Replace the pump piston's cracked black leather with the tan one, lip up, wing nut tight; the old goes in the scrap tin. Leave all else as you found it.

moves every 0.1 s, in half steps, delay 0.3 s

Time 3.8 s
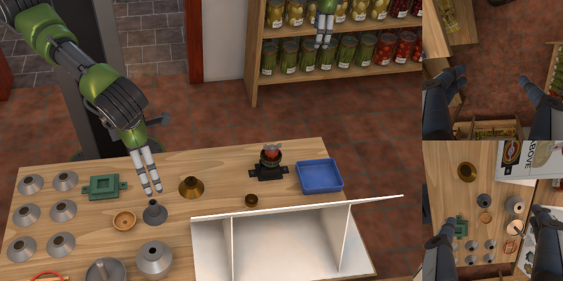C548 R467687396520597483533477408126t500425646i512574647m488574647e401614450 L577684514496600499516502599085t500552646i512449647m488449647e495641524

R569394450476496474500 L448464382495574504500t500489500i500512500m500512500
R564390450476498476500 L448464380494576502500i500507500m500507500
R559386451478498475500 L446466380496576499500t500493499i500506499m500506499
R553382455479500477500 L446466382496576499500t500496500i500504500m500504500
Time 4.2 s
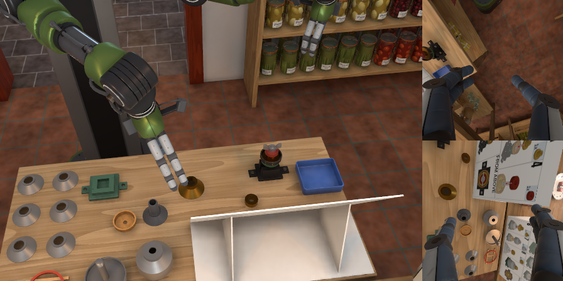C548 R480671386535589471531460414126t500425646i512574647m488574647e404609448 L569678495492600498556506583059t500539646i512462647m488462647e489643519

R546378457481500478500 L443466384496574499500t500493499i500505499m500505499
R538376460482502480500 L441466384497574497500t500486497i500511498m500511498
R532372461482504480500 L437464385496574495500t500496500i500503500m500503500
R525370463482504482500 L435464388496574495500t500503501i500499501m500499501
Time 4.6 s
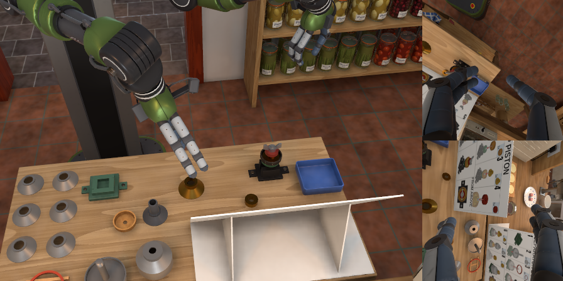C548 R490652378546579460525446420126t500425646i512574647m488574647e407604446 L561673475492600500586507551046t500532646i512469647m488469647e484644514

R517368466484506482500 L434464390496570493500
R509366466487506483500 L433466393496568493500
R501364468487508485500 L439470406496560493500t500502500i500499500m500499500
R491364471489510484500 L449476426496548493500
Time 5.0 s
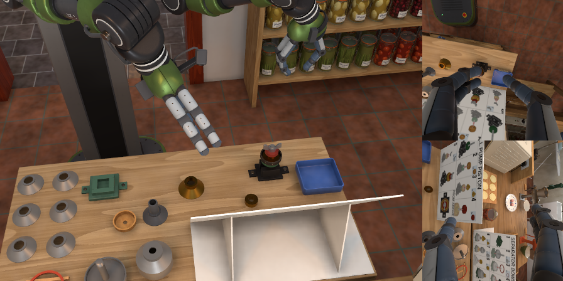C548 R496631371553570452517436425126t500425646i512574647m488574647e409598444 L551667455495600501599505511041t500529646i512471647m488471647e480644510

R484364475490512486500 L465482452496530495500
R475366478492514488500 L481490477
R472380483493512490500 L491494492498506501500
R474404489496510493500
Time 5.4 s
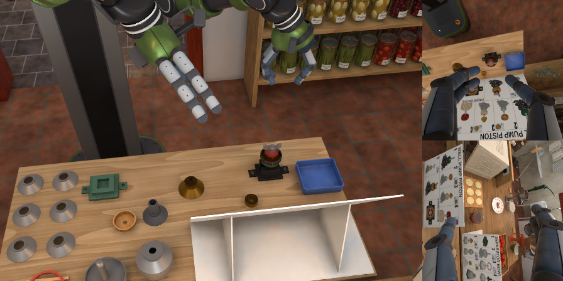C548 R496609365556562445508430429126t500425646i512574647m488574647e409593442 L542663442499600501598501481043t500531646i512470647m488470647e477644507

R481438493496506495500
R487466498
hold
hold
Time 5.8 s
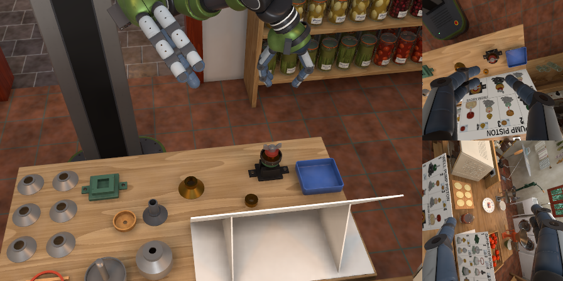C548 R492591362555558439500427431126t500425646i512574647m488574647e409588439 L541662440499600500598501479043t500531646i512470647m488470647e477644506

R496498501
hold
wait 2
R495496504
R493496504 L495496504
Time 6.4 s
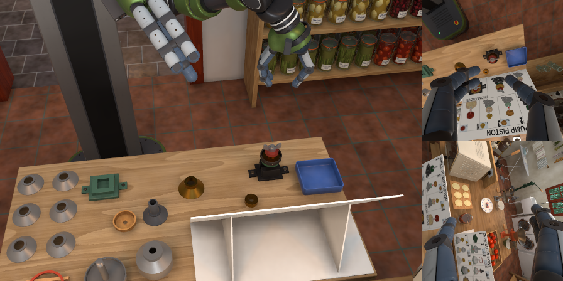C548 R492590362555557439499427432126t500425646i512574647m488574647e409588439 L541662440499600500598501479043t500531646i512470647m488470647e477644506

hold
R493498504
hold
hold
hold
